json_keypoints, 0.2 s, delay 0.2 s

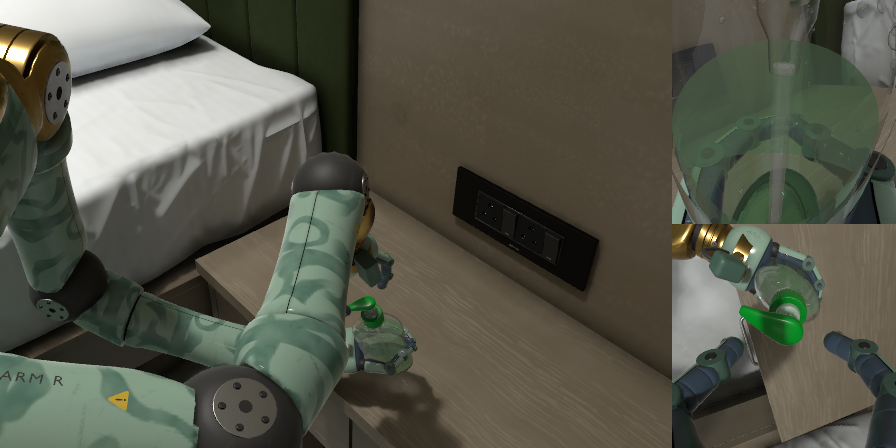R 423 174 186, 17 26 -95, 75 59 30, 37, tips 0 -24 96, 0 24 97. L 479 206 82, 98 6 18, 11 -96 -26, 0, tips 0 5 94, 0 -2 93. Camera 442 -363 685, -7 80 -60, 100 8 -1
{"right": {"points": [403.0, 142.0, 299.5, 401.9, 156.7, 177.0, 445.1, 190.4, 194.1], "thumb": [0.0, -24.5, 95.9], "index": [0.0, 23.8, 96.7]}, "left": {"points": [361.0, 199.0, 60.4, 479.9, 196.6, 79.4, 477.7, 215.8, 84.7], "thumb": [0.0, 4.9, 93.6], "index": [0.0, -2.3, 93.0]}}

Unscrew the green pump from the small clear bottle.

{"right": {"points": [402.5, 142.1, 301.3, 395.6, 180.7, 184.3, 451.3, 166.7, 190.6], "index": [0.0, 23.9, 96.7]}, "left": {"points": [361.0, 198.9, 60.6, 479.9, 196.6, 79.5, 477.8, 215.8, 84.8], "thumb": [0.0, -18.7, 74.6], "index": [0.0, 25.1, 68.8]}}
